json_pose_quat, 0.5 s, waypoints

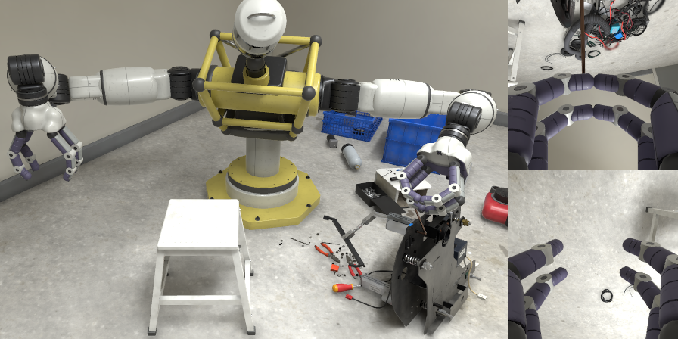R 780 -590 511, 0 0 -100, -16 99 0, 105, tips 29 -65 234, 29 65 235, -29 65 235, -29 -65 235. L 776 586 520, 72 -37 -59, 55 82 16, 0, tips 29 11 210, 29 -11 210, -29 -11 210, -29 11 210. Camera 1892 290 1221, -86 -15 -49, -18 98 2
{"right": {"position": [0.780, -0.590, 0.511], "rotation": [0.001, 0.082, -0.997, 0.002], "gripper": 0.105, "thumb": [0.029, -0.065, 0.234], "index": [0.029, 0.065, 0.235], "middle": [-0.029, 0.065, 0.235], "ring": [-0.029, -0.065, 0.235]}, "left": {"position": [0.776, 0.586, 0.520], "rotation": [0.451, 0.292, 0.841, -0.062], "gripper": 0.000, "thumb": [0.029, 0.011, 0.210], "index": [0.029, -0.011, 0.210], "middle": [-0.029, -0.011, 0.210], "ring": [-0.029, 0.011, 0.210]}}

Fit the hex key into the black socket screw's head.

{"right": {"rotation": [0.000, 0.083, -0.997, 0.000], "thumb": [0.029, -0.066, 0.234], "index": [0.029, 0.066, 0.235], "middle": [-0.029, 0.066, 0.235]}, "left": {"position": [0.809, 0.571, 0.488], "rotation": [0.334, 0.297, 0.894, -0.022], "thumb": [0.029, 0.010, 0.210], "index": [0.029, -0.008, 0.209], "middle": [-0.029, -0.009, 0.210], "ring": [-0.029, 0.009, 0.210]}}
